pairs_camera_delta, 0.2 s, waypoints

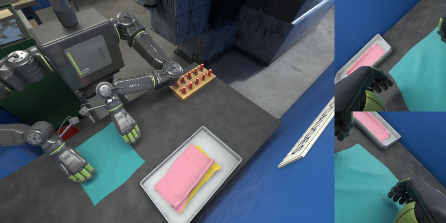R -330 228 655, 2 57 82, 76 52 -38, 60, tips 15 9 125, 21 85 125, 4 84 125, -12 85 122, -28 87 109. L -180 108 706, 4 57 82, -58 -66 48, 60, tips 15 -9 125, 21 -84 125, 4 -84 125, -12 -85 121, -28 -87 109. Base. Camera 705, -1 -56 -83

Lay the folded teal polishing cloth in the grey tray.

R: position x=-12 y=+12 z=-7 rotation rx=-0.4 ry=-0.5 rz=-0.8 grip=-1 thumb thumb_x=+0 thumb_y=+0 thumb_z=+0 index index_x=+0 index_y=+0 index_z=+0 middle middle_x=+0 middle_y=+0 middle_z=+0 ring ring_x=+0 ring_y=+0 ring_z=+0 little little_x=+0 little_y=+0 little_z=+0 | L: position x=-16 y=+12 z=+3 rotation rx=+0.1 ry=-0.7 rz=-0.1 grip=-1 thumb thumb_x=+0 thumb_y=+0 thumb_z=+0 index index_x=+0 index_y=+1 index_z=+0 middle middle_x=+0 middle_y=+0 middle_z=+0 ring ring_x=+0 ring_y=+0 ring_z=+0 little little_x=+0 little_y=+0 little_z=+0 | base forward=+0 left=+0 turn_left=+0.0
